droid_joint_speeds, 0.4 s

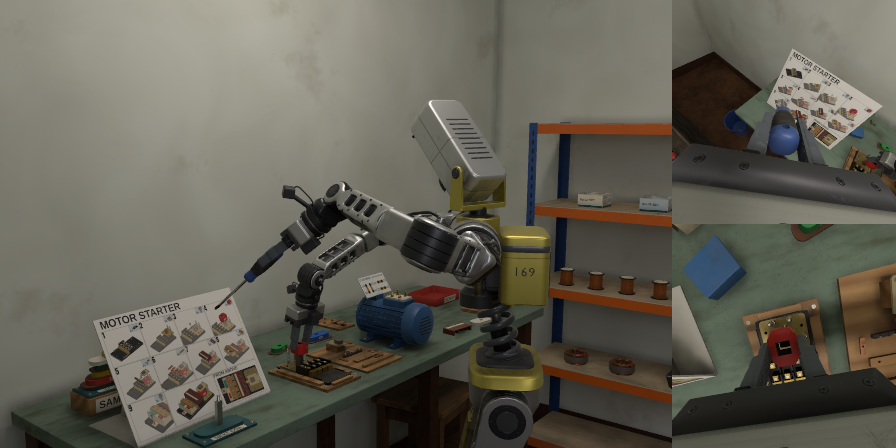R joints 85 32 -108 84 -107 68 90, 528 -185 86, 20 -12 -97, -51 -86 1, 37. L joints 139 72 -117 125 -109 67 57, 483 290 424, 79 0 -61, 0 -100 0, 32. Torso joints 470. Base. Camera 59 1747 717, 18 -97 -14, -98 -18 0

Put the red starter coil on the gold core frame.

[-0.06, -0.03, -0.01, -0.06, -0.04, -0.05, 0.01, 1.00, 0.00, 0.00, 0.00, 0.00, 0.00, 0.00, 0.00, 0.79, 0.000, 0.000, 0.000, 0.000]
